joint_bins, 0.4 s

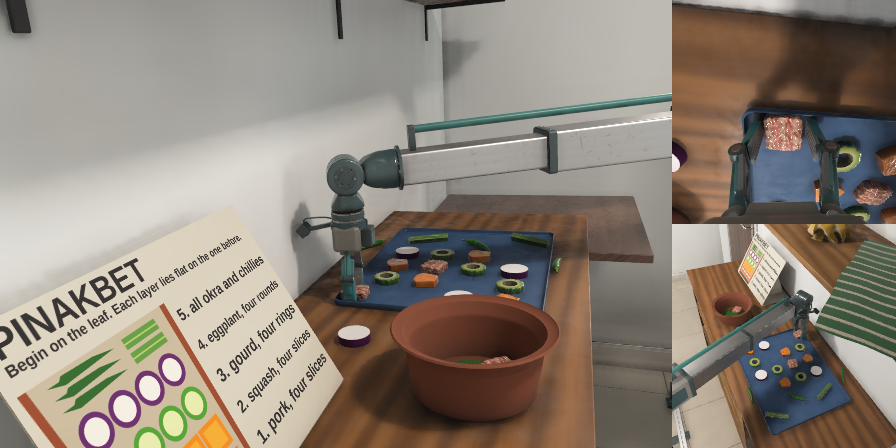R joints 59 88 249 249 0 -88 17, 541 -822 19, 0 0 -100, -97 -24 0, 55. Torso joints 657. Base. Camera 1489 -303 447, -84 -48 -26, -48 87 -8

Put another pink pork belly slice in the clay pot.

128 128 128 128 128 129 128 95 128 128 128 128
